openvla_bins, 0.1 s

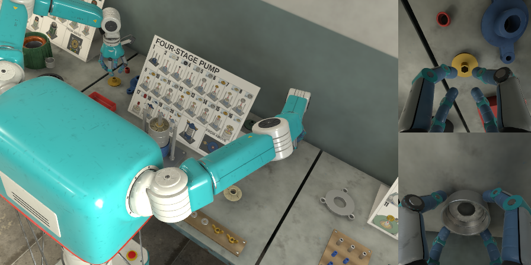R 322 33 1354, 2 64 77, -20 -75 63, 70, tips 0 -42 123, 42 0 123, 0 42 123, -42 0 123. L -332 -245 1433, -12 66 74, 99 14 3, 33, tips 0 23 123, 23 0 123, 0 -23 123, -23 0 123. Base. Camera 1004, 13 -67 -74

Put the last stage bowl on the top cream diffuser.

128 128 128 128 128 128 128 128 132 128 124 128 128 128 124 128 132 128 128 128 128 128 128 128 128 67 128 128 128 128 128 128 128 128 128 128 128 128 128 128 128
